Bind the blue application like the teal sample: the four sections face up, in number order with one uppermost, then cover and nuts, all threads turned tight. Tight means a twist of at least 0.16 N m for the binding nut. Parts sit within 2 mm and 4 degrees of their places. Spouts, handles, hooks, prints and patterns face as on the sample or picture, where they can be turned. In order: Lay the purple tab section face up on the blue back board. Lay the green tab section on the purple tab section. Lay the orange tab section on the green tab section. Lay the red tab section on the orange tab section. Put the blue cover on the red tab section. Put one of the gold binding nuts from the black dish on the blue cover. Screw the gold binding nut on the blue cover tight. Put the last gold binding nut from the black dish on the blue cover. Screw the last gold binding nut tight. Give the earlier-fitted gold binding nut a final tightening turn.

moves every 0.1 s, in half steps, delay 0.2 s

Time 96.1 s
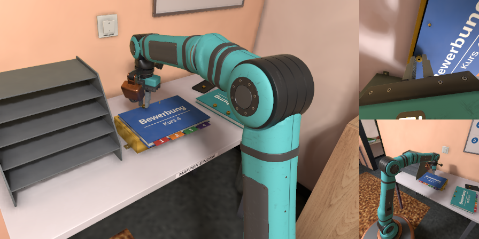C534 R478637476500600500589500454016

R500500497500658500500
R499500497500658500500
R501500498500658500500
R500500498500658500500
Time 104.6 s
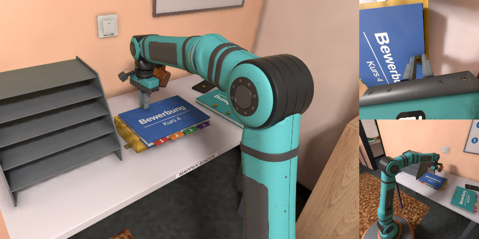C534 R478638476500600500433500575015

R501498498501658498500
R500498498500658498500
R500498498500650498511
R501498497500612500500
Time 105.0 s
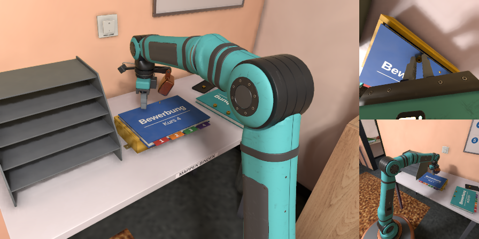C534 R478638476499600500510500599015

R501498497500568500500
hold
hold
hold
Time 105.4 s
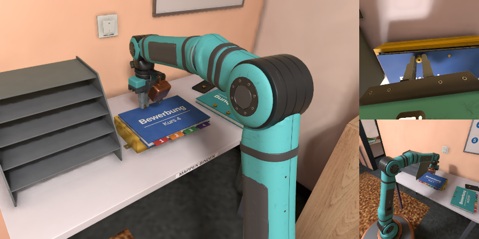C534 R478638476500600500569500572015

R500496497500492500500
R499496499500454500500
R499496499500408500500
R501498499500370500500
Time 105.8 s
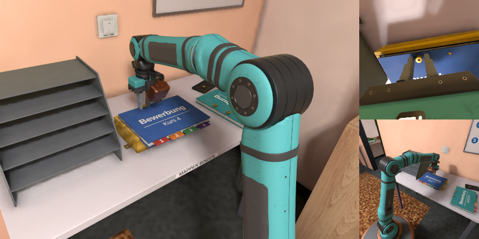C534 R478638476500600500572500569026

R502498499500352500500
R501498497500346500500
R499496498500344500500
R500496498500342500500
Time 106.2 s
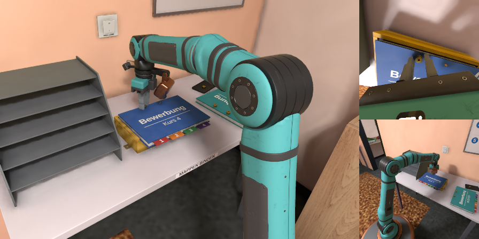C534 R478638476500600500526500597026

R500496498500342502500
R501498498499342502500
R499498497502342501500
R500498497501342501500
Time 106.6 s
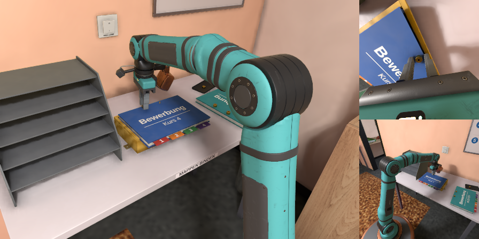C534 R478638476500600500447500585026

R501498497501342502500
R501496497500342500500
R502498498500342500500
R500496498502342500500
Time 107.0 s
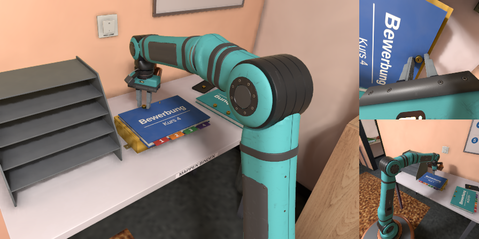C534 R478638476500600500402500518026

R500498498502342500500
R499496497500342500500
R500498497500342500500
R500498497500342500500
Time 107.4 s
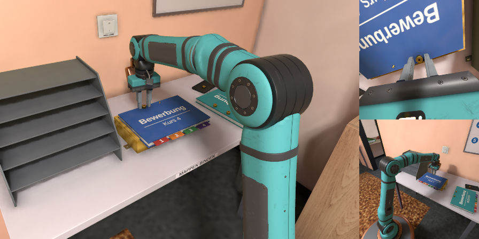C534 R478638476500600500421500439026

R501498497498344501500
R501496498500344500500
R500496498500342500500
R500498498500342500500
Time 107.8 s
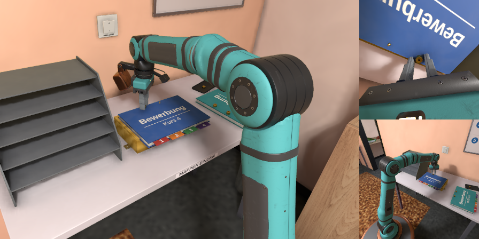C534 R478638476500600500491500400026

R501498498500342500500
R501498498500342500500
R501498499500342500500
R500496497500342500500
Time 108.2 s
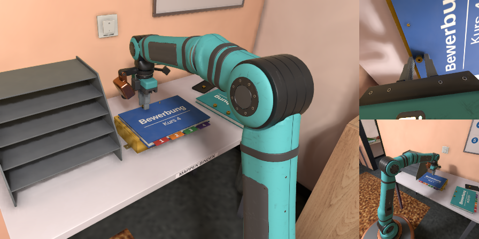C534 R478638476500600500567500426026

R499496498500350500500
R500496498500388500500
hold
hold
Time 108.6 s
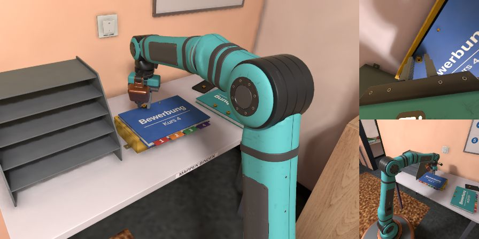C534 R478638476500600500600500499026

R500498498500490500486
hold
hold
hold
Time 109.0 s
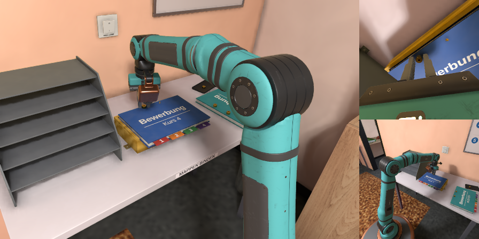C534 R478638476500600500596500528017

R501498498500502500495
hold
hold
hold
R501498498500546500500
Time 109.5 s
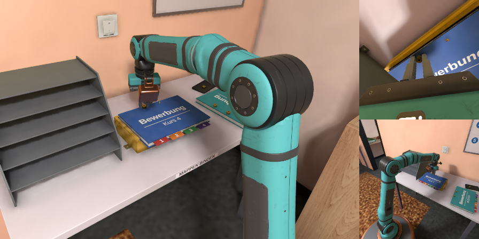C534 R478638476500600500596501528016

R501498498500592500500
R500498498500632500500
R500498498500648498500
R500498498500654500500
